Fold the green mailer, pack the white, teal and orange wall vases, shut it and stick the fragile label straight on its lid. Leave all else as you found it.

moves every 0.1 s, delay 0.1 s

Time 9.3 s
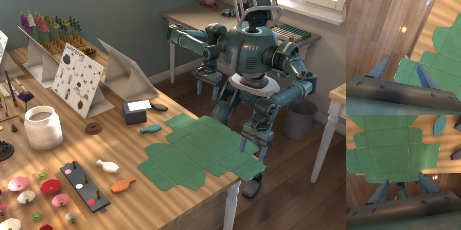C535 R533726603495600495426499567072e499675671 L573743516485598484427500569072e638691574

R458536497497503503460 L473536515501505500460e481511501
R458535497497503503460 L474535515501505500460e481513502
R458536497497504502460 L475533514500505500460
R458536497497504502463 L484521509500503500464
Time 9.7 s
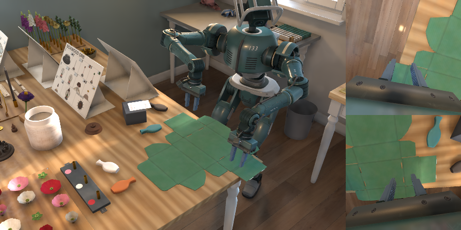C535 R515742603490599491429499570036e492683676 L561758522485598486432500574036e630697574

R458536497497504503500 L494506503500501500500
R459534498496504503500
R463531498497503503500e494513507
R477520498498502502500
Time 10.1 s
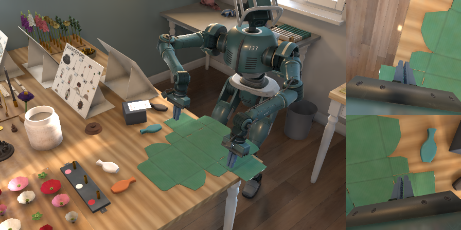C535 R497758602486598488433500575001e487692680 L557763524484598486435500576000e626700575

R491508499
hold
hold
R500500500
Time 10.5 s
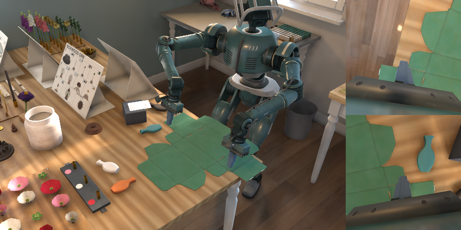C535 R490764601484598486435500576000e487694681 L557763525484598486435500576000e627700575

hold
R499502500 L500502501
R498512502 L497512503500501500500
R496524504500501500500 L493522504
R494529505500502500500 L491526505500501500500
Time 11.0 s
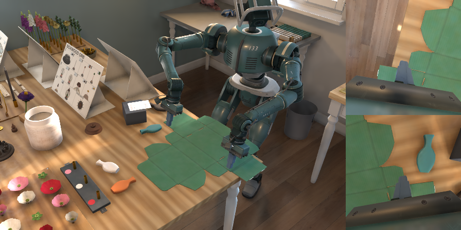C535 R490769602484598486435500576000e486696681 L555768526484598487435500576000e625702575

R494529505500502500500 L492526506500501500500
R497525503 L495524504
R500521501 L498521502
R501512499 L500511500
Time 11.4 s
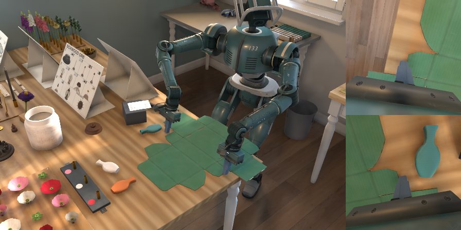C535 R488779604484598487437500577000e486701681 L553778527484598487436500577000e622707576

hold
hold
R502505497 L498503501
R504505496 L496503503
R505504494 L494503505
